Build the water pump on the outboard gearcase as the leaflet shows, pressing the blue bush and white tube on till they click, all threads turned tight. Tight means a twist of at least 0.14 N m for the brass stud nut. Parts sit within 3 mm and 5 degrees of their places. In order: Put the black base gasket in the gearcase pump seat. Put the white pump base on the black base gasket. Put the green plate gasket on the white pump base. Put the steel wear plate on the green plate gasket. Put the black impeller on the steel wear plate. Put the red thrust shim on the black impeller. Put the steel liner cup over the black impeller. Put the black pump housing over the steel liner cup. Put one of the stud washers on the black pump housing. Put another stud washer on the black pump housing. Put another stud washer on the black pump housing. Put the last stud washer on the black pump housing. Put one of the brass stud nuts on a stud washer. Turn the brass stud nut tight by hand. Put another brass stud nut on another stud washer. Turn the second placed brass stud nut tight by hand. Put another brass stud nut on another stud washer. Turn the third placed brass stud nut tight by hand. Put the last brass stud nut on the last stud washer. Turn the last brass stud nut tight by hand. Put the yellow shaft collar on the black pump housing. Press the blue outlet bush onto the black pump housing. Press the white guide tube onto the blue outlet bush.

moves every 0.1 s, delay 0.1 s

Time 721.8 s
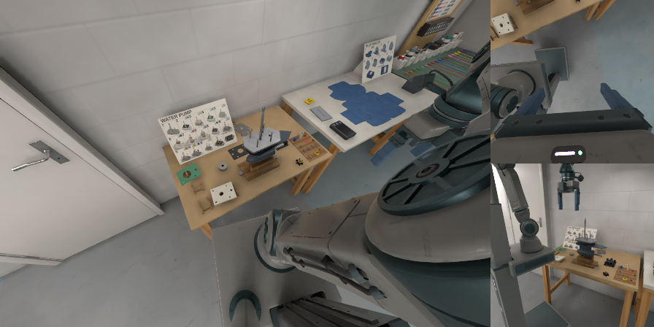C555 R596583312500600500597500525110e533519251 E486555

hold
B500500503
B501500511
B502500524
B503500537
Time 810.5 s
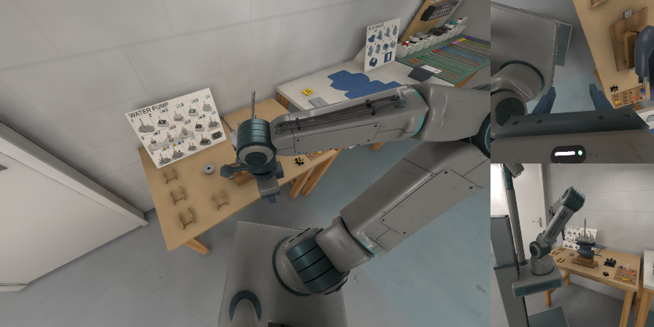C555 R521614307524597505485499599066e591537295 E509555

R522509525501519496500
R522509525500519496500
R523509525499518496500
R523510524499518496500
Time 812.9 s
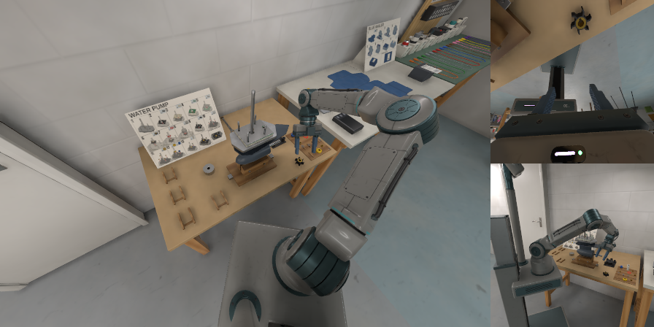C555 R570647368504582443600500507066e594563324 E509555

R509524521497518500500
R508525521497518500500
R507527520496518501500e503536515
R505530515496518501500e505535511
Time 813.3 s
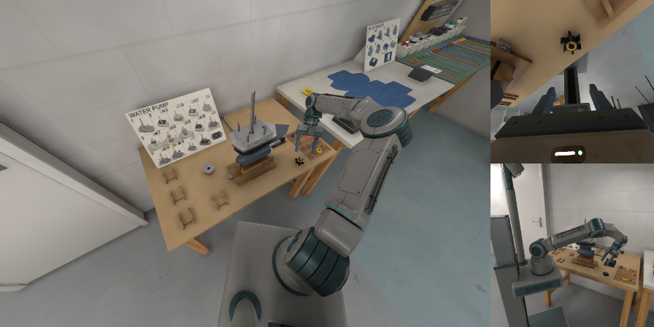C555 R574658378488579440598500480066e595576332 E509555

R503532510497516501500e505531508
R500529505499510501500e504523505
R499524501
R500513500
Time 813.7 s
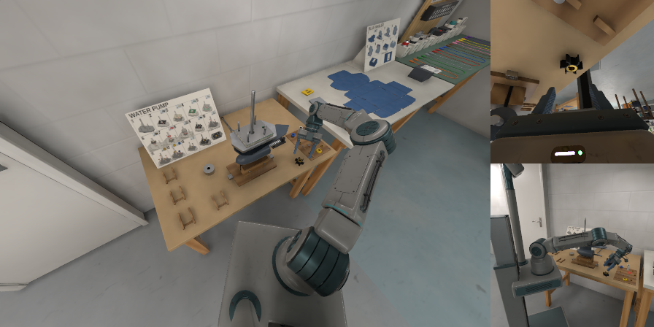C555 R575670381475576440593500462066e596590336 E509555

hold
R500500500
hold
hold
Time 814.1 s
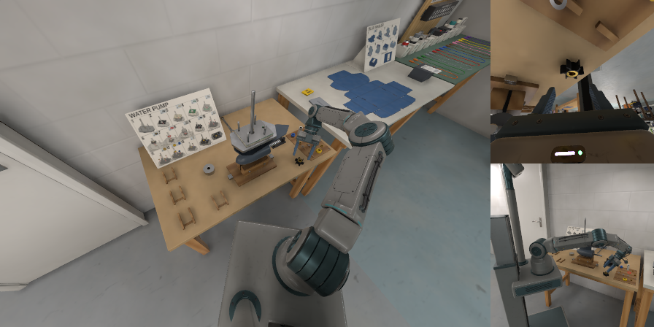C555 R575673381476577441593500462066e597592336 E509555

R501503500500502500500
R501506500500505500500
R501511499500509500500
R500513499500511500500
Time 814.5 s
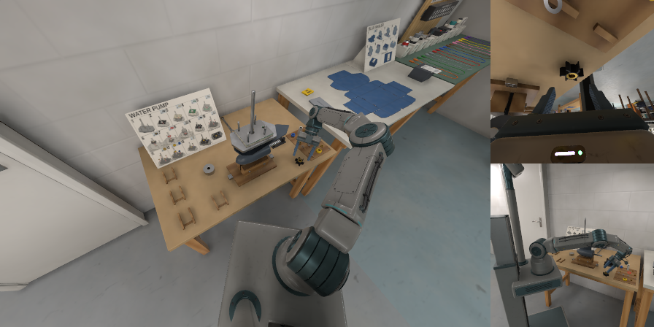C555 R575674381473577442591500458066e597592336 E509555

R500512499500508500500
R500509500
R500506500
R500505500
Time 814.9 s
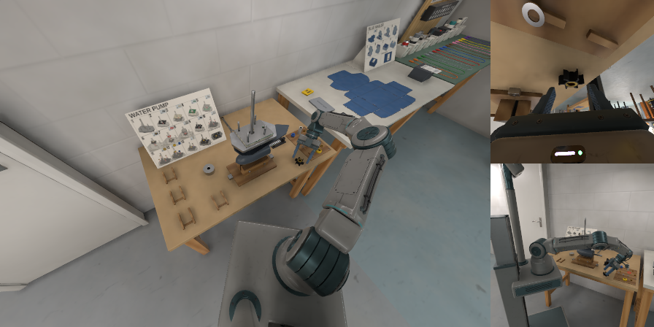C555 R575679381468577444586500450066e600595335 E509555

R500504500
hold
R500501500
hold
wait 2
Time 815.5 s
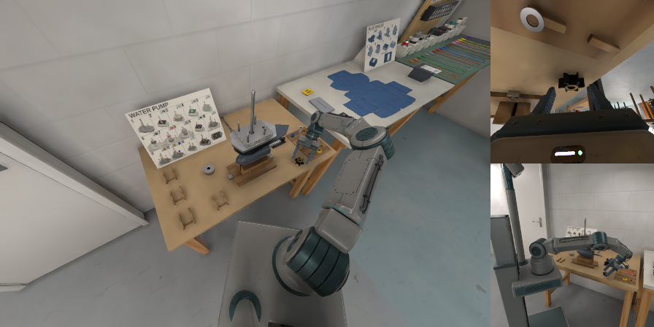C555 R575681381468577445587500450066e599596335 E509555

R500500500500500500480
hold
hold
hold
hold
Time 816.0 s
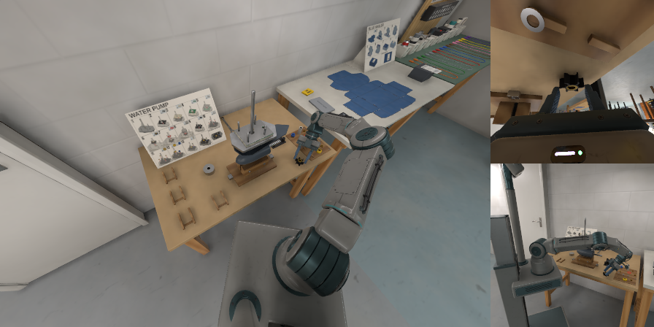C555 R575681381468577445587500450048e599596335 E509555

hold
R500491500
R499481500
R497470499500503500500e503482494
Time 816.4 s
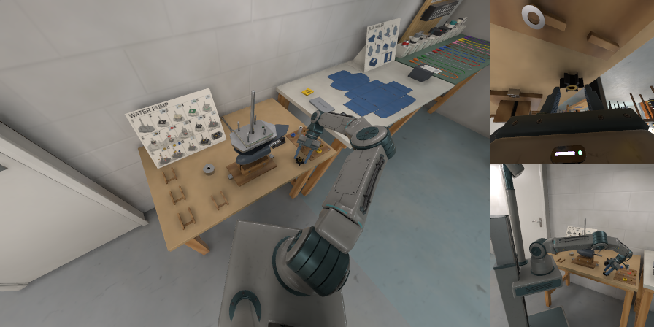C555 R575678381468577445587500450047e599595335 E509555

R494463498500506500500e506477489
R489456496500511500500e507468483
R482451494500515500500e507462479
R479449492500518500500e506459475
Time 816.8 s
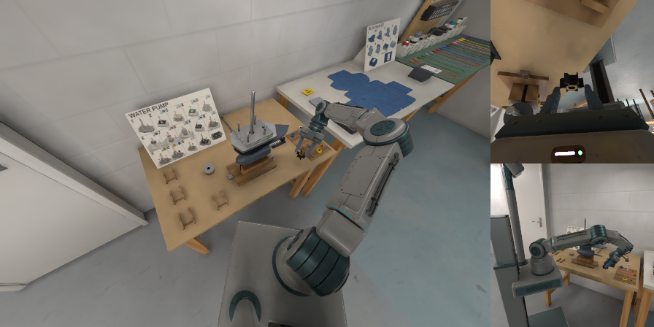C555 R571662380462577449580500440047e601584330 E509555

R478449492500518500500e503459474
R477450492500518501500e500460473
R476450493500518501500e497460472
R477450494499518500500e494461472
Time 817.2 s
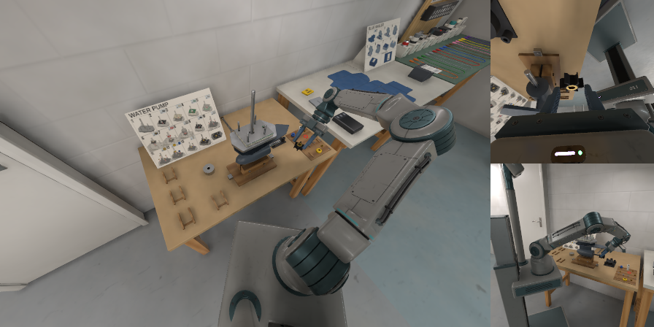C555 R562641376450577461562501421047e603567319 E509555

R477450495499518500500e491462472
R476450496500518501500e488463471
R476450497500518501500e485465470
R476450498500518500500e481466471
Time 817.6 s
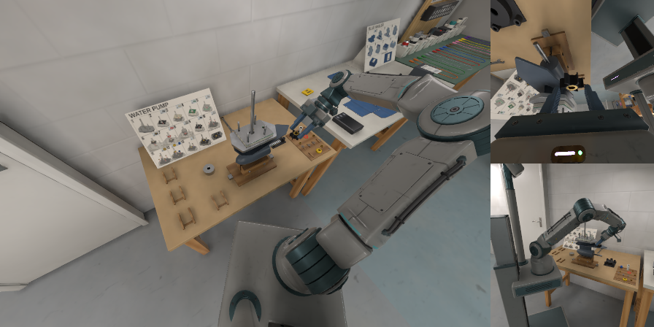C555 R552620374441577476539500408047e599550307 E509555

R476451500500518500500
R475451501500518501500
R475451502500518501500
R474451502500518500500e470473474
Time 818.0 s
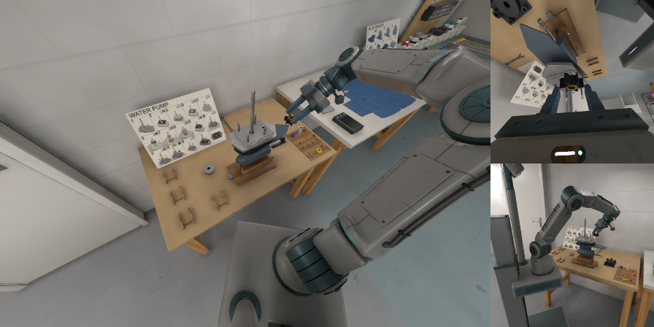C555 R541599374436577492513500401047e589536295 E509555

R472452502500518500500
R470454502500518501500
R468456502500517501500
R465459500500515500500
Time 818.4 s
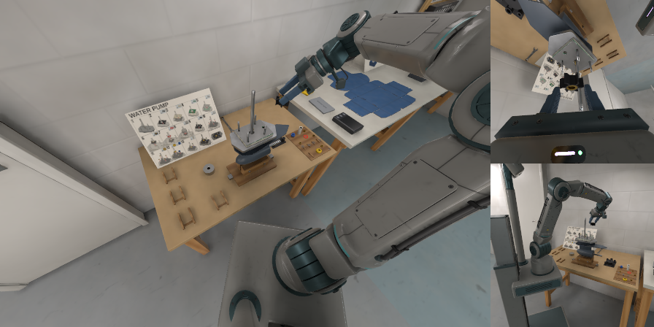C555 R529579375437577509486500401047e575525284 E509555

R463461499500512500500
R459464498500507500500
R459471497e481496495
R468488497e491499498
